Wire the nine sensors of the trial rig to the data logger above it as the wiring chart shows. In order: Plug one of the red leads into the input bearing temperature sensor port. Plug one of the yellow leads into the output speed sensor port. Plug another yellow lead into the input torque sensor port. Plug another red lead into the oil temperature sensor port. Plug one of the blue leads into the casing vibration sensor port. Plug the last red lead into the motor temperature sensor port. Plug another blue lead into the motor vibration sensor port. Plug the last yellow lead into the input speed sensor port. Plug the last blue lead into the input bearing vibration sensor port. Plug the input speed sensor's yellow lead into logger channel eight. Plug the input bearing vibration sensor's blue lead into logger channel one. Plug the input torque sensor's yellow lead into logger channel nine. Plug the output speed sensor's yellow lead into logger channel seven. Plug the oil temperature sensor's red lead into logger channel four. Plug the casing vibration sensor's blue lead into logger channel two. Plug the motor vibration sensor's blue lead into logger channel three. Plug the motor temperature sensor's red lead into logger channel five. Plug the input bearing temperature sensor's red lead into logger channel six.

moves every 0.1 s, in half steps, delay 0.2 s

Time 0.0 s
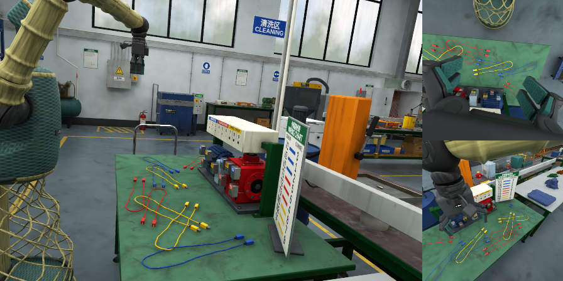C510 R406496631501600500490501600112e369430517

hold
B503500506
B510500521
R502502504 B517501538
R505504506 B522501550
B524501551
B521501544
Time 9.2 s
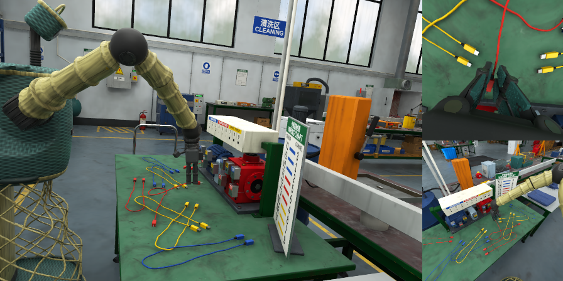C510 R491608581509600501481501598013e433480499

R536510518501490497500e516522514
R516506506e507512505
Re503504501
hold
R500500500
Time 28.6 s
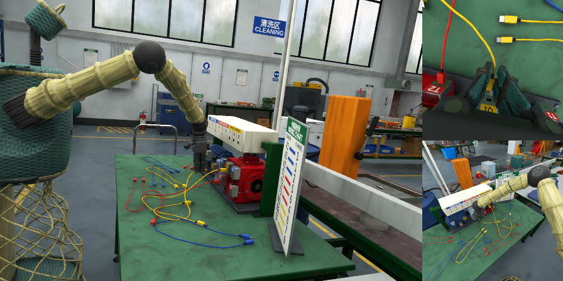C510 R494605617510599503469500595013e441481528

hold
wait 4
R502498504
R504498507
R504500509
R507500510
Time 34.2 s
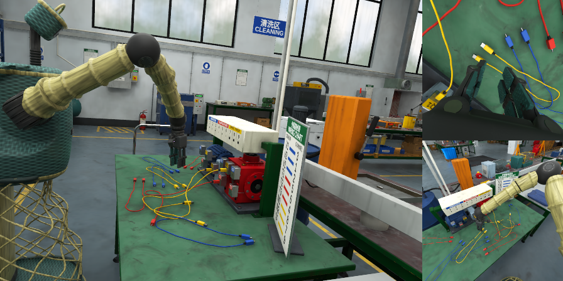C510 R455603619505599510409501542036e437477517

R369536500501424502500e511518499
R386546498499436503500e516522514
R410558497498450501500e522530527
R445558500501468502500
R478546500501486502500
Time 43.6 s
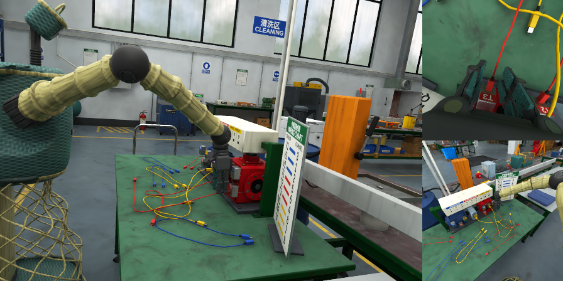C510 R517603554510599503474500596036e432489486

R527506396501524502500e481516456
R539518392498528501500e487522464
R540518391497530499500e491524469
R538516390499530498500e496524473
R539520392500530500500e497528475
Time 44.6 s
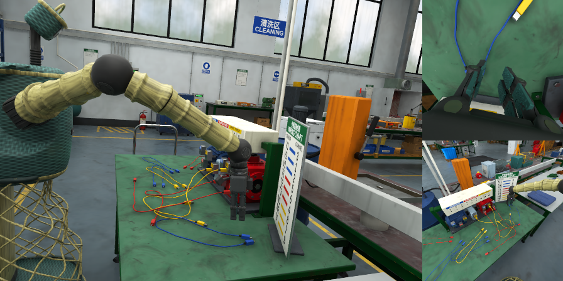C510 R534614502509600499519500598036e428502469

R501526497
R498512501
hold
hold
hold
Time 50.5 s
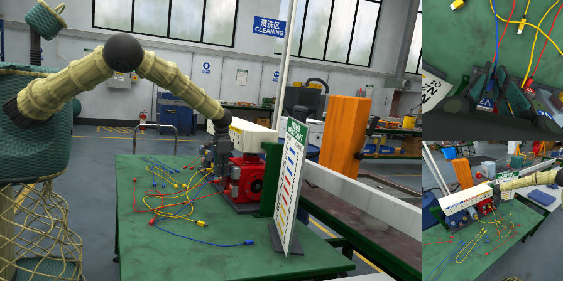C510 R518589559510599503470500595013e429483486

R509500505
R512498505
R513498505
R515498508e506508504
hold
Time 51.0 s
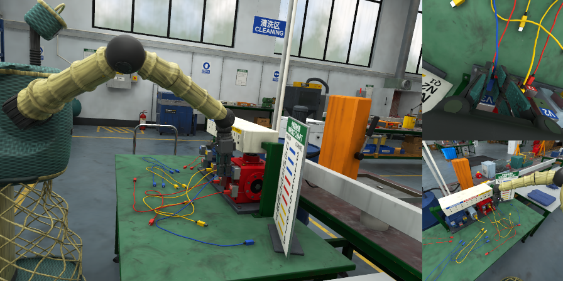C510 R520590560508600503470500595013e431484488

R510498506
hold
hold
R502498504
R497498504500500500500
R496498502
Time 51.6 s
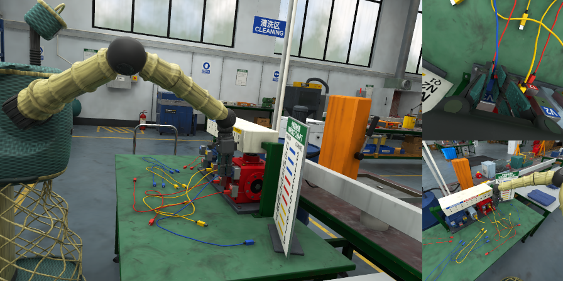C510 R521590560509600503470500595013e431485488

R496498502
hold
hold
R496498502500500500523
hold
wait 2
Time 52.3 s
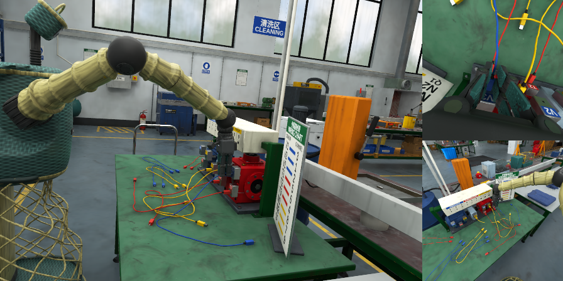C510 R521590560509600503471500596029e431484488

hold
hold
R496492500
R488482497
R468470498500502500500
R442460504500510500500
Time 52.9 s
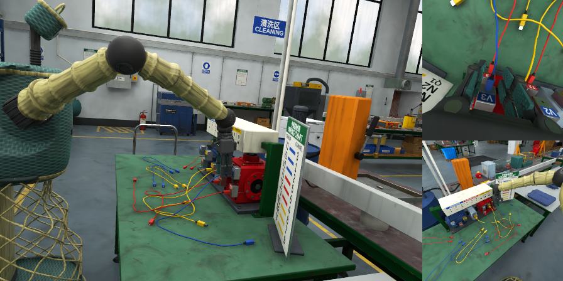C510 R520589560509600503471500596036e430483487

R413464518500518500500e460456477
R391482533498524501500e463454487
R384500545498528501500e468450507
R383512553501532502500e473448522
R387518560501534502500e484448539
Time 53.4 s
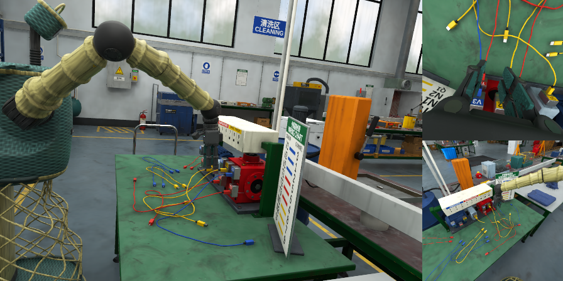C510 R499582564510599501485500599036e420471484

R394518570499538503500e492448562
R406520586499540503500e503450588
R422526600501542502500e512458612
R441526611500542500500e518466629
R453526619501544502500e521478639
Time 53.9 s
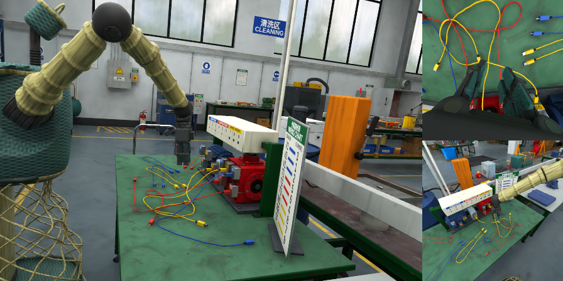C510 R471587582510599498520500598036e418457503

R459526622501546502500e517486643
R462526623500548500500e511492646
R462526623500548500500e506498644
R464526622503546501500e499502639
R462526623503546501500e494508634
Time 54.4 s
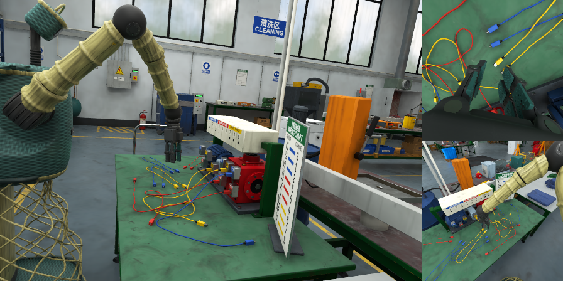C510 R458595617508599493563501578036e421453543

R462526623502548499500e488516630
R467526623500546500500e486522627
R473526622500546500500e485530621
R493524622502546499500e489538610
R517524621502544499500e497552599
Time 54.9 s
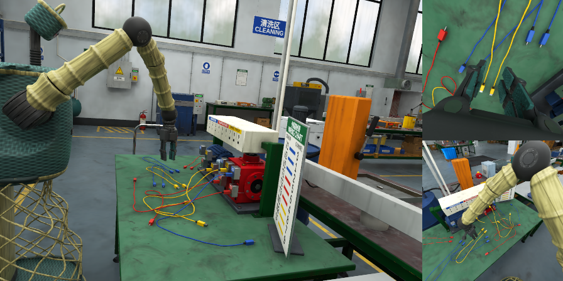C510 R448602650504599490590501543036e417458578

R543520615502542499500e506564586
R565518606502540499500e514574573
R581516598502538499500e519582566
R588514593502536499500e520588564
R589516592502532499500e518598565
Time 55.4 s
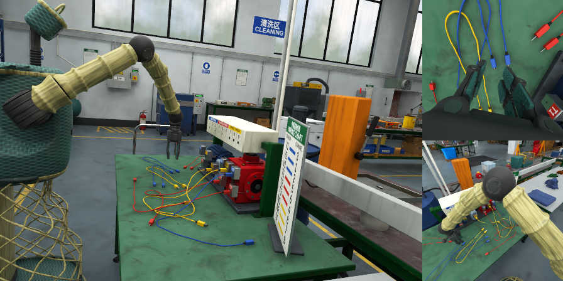C510 R458607678501599489600500509036e419476602

R589520592501530497500e515612566
R578530582501526497500
R562546563501520497500
R541550538501514497500
R520544515
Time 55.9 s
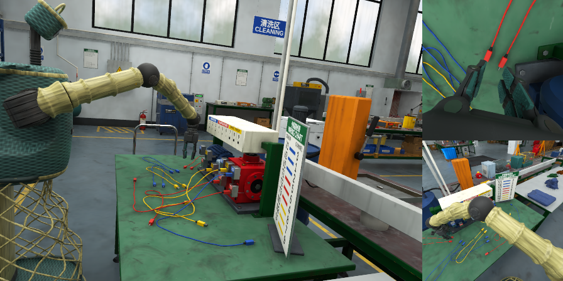C510 R480613702497599489598501480036e422506619

R507526501501502497500
hold
hold
R502500499
hold
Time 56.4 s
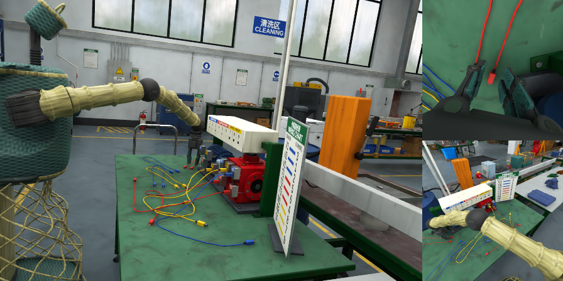C510 R483620705497599489597500475036e422514622

R502504499502502499488
R504508498502504499500
R504514498500504500500
R502522499500504500500
R500524500
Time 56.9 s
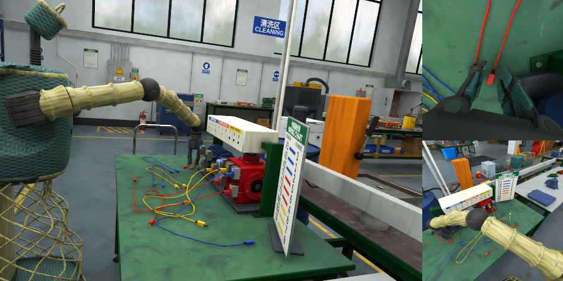C510 R484622705497599490596500473024e423515622

R500518500
R500510500
hold
hold
R500500500500500500476
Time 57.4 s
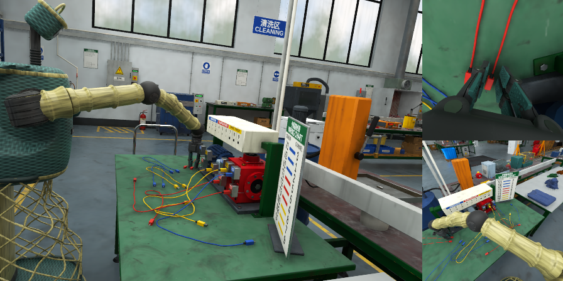C510 R484626705497599490596500472024e423518622

hold
hold
hold
hold
hold
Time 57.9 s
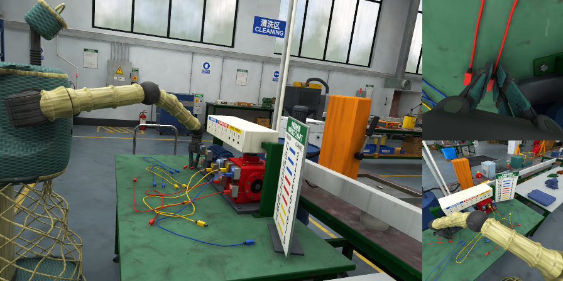C510 R484627705497599490596500472013e423518622

hold
hold
R499502498
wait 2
R499488498
R496472497500496500500e501476488
R487446491500476500500e503448479
R474430479500452500500
R455440462500430500500
R440466449501416502500e501402444
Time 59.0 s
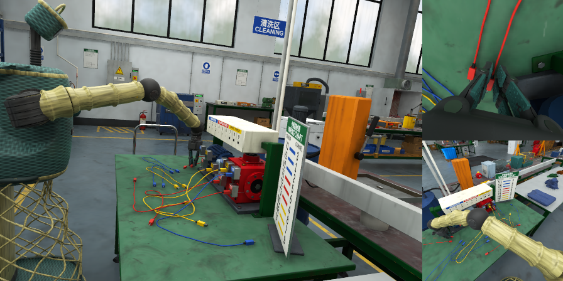C510 R481617703500599490600499490013e423506618

R442484440501412502500e510420435
R455490435498412501500e516436428
R470490430498412501500e522450422
R485488427499412503500e528460415
R496490424501412502500e534474406
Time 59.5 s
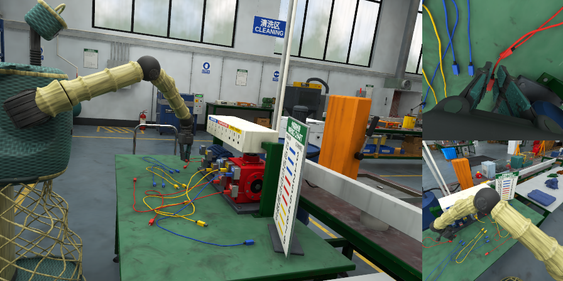C510 R468611686508599492575499566013e426485601

R507488423500412500500e537482397
R512488416500412500500e539490392
R520488417500414500500e539498388
R536498433498422501500e539520401
R552506457498436501500e538540428
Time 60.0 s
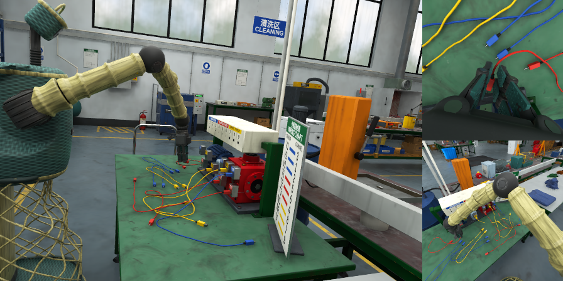C510 R470608665511599501502499600013e435480572

R549512483498462501500
R534510501500484500500
R514504506
hold
hold
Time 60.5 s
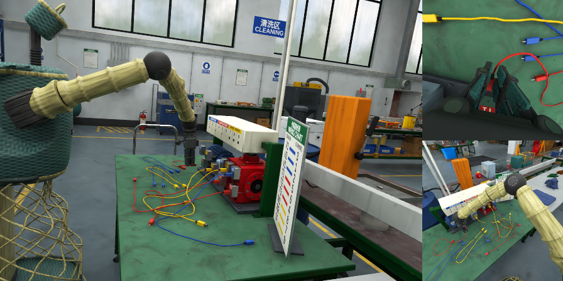C510 R480610660509600503470500595013e442488563

hold
hold
R502500504
R506500508500498500500
R507500510
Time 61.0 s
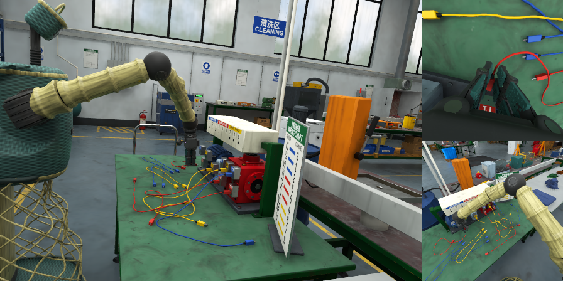C510 R481610660510599503470500595013e442487563

R508498507
R508498507
R508498507
R506500508
R508498507
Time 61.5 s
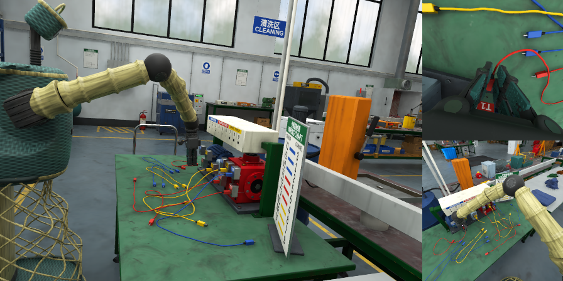C510 R483610662509600503469500595013e442489565

R510498506
R511498504
R511500504
R511500504501500497500
R512502503e504510500
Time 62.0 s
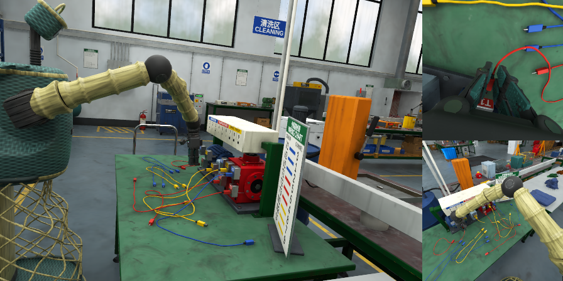C510 R485610664509600503469500595013e442490566

R514500502
R515500504500500500500
R515500504
R516502506
R515502504
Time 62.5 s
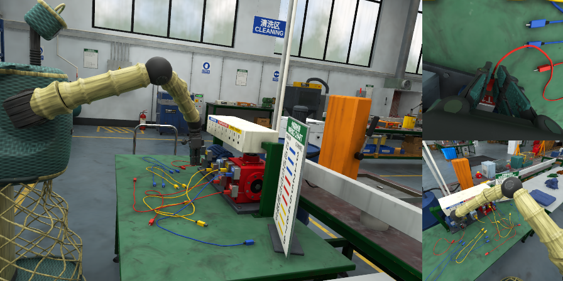C510 R487610664509600503469500595013e443493567

hold
hold
R503502501
R497502499
hold
hold
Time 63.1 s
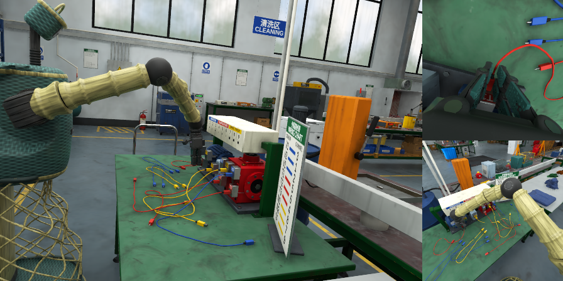C510 R488610664510599503469500595013e443492567

R497500499499500503523
hold
R497500499500500500500
hold
R498498501500500500488
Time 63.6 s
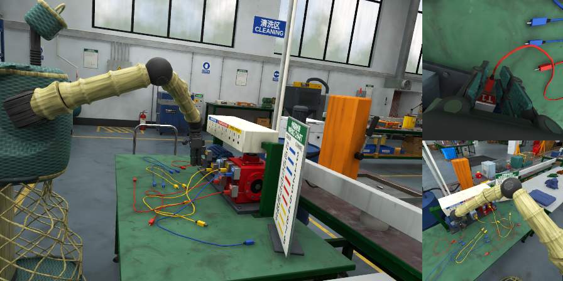C510 R488610664510599503469500595036e443492567

R493490499
R483480497500502500500
R459468498500518500500
R436466502500538500500e471444514
R422482514500558500500e463444538
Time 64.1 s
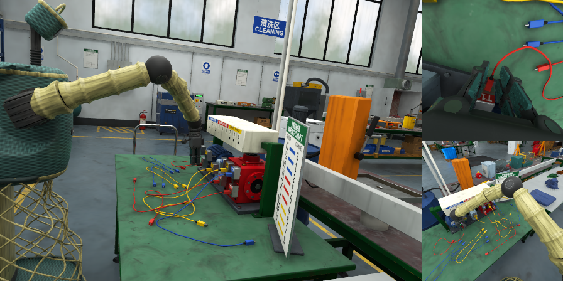C510 R485607664510599503471500596024e441487566

R418506524498572501500e456452564
R420520528498578501500e454464578
R425526530498578501500
R427532529501578502500
R427540529501578502500e455490582
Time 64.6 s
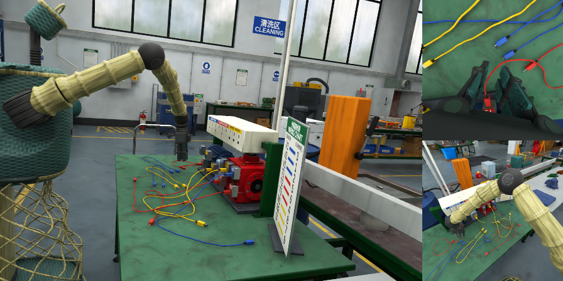C510 R464607668510599497532500595024e428475583

R438554524498568501500e465506575
R455560517500554500500
R477550511500532500500
R495532504500512500500
R512514510
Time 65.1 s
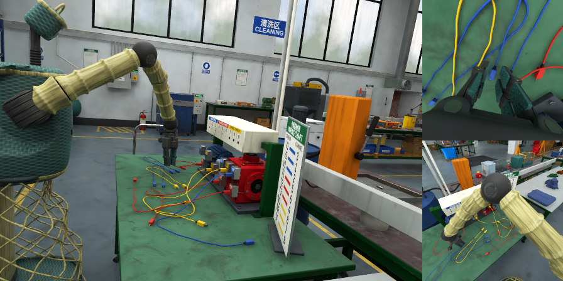C510 R449621674507599491581500558024e419476602

R521504516
R530500521
R536500523e519528497
R531500518e517526498
R522500514
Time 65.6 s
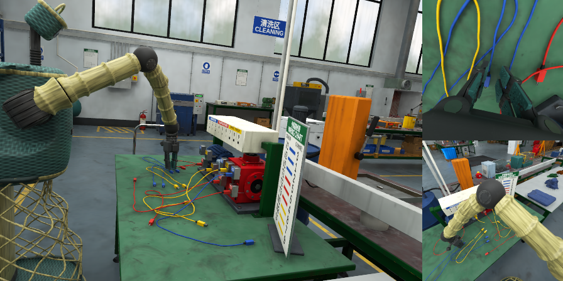C510 R455623679506599491582500558024e422482603

R509500509
hold
hold
hold
R504502500500496500500
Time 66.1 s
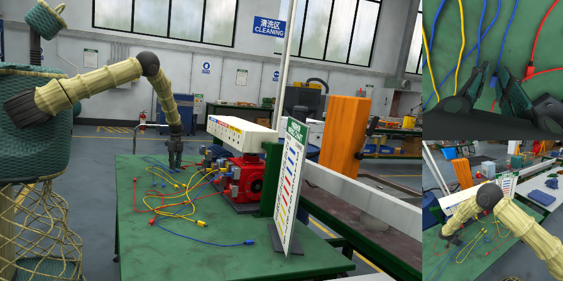C510 R458623681506599491582500558024e423484604

R508508503501490502500
R508512503501490502500
R507514501500494500500
R503512501
R499510503500498500500
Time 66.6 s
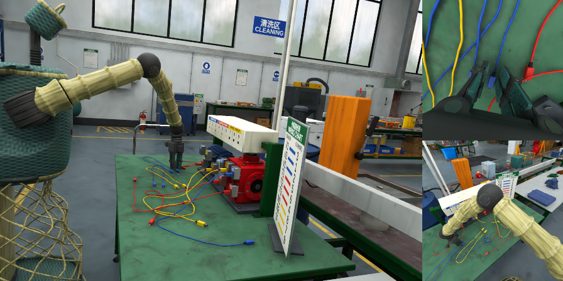C510 R459625681506600492578500562024e425487603

hold
R500502500
R500500500500500500476
hold
hold
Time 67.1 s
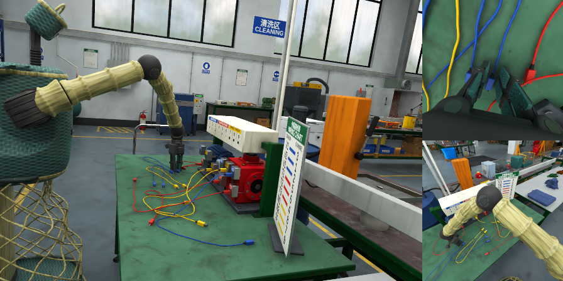C510 R459627682506599492577500563024e425488604

hold
hold
hold
R492498511
R483492524
R474468537
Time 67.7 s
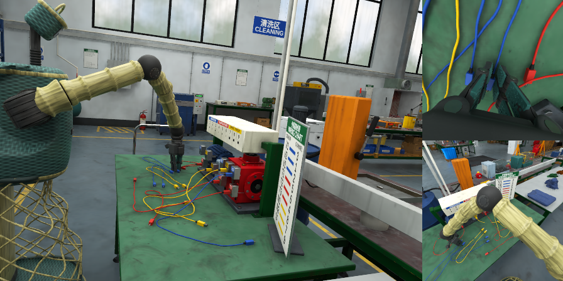C510 R459627682506600492577500563013e425488604

R475440539500496500500e479472508
R493412512500476500500e494456470
R517400480502452499500e510446433
R533414457500430500500e527458409
R538436450500416500500e539480403
